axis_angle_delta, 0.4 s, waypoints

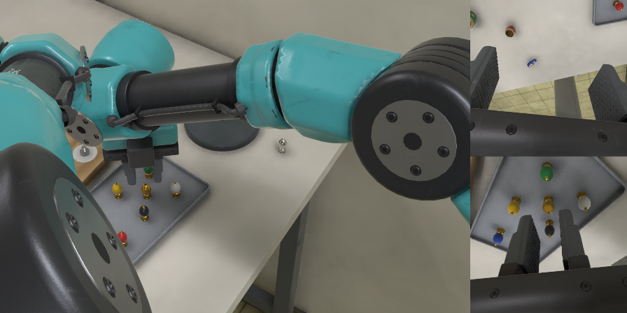R 759 69 849, 0 0 -100, -37 -93 0, 23. L 672 256 980, 0 0 -100, 0 -100 0, 94. Camera 160 283 1621, 55 -33 -77, -50 -87 1

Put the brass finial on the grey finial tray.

right position: 0.0 0.0 5.5; rotation: -0.38 0.67 0.64 0.1
left position: 0.0 0.0 0.0
